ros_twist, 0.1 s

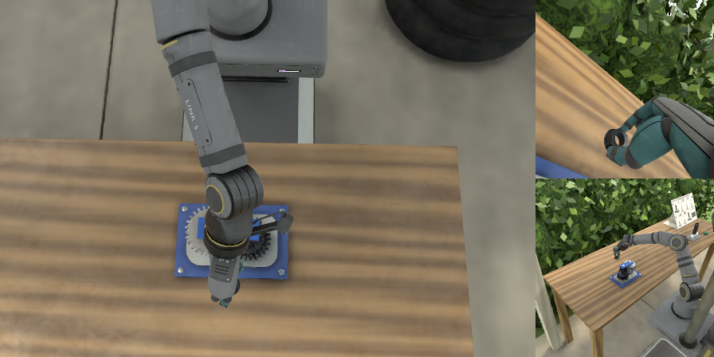R 623 20 132, 1 0 -100, 97 -24 1, 13, tips 13 21 104, 13 55 105, 6 37 53. Base. Camera 708 86 1035, -28 -1 -96, -3 100 0

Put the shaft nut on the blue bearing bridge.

twist: {linear: {x: -0.068, y: -0.020, z: 0.060}, angular: {x: 0.02, y: -0.01, z: 0.67}}
gripper: {position: 0.000}
thumb: {thumb_x: 0.000, thumb_y: 0.000, thumb_z: 0.000}
index: {index_x: 0.000, index_y: 0.000, index_z: 0.000}
middle: {middle_x: 0.000, middle_y: 0.000, middle_z: 0.000}
cmd_vel: {linear: {x: 0.000, y: 0.000}, angular: {z: 0.00}}
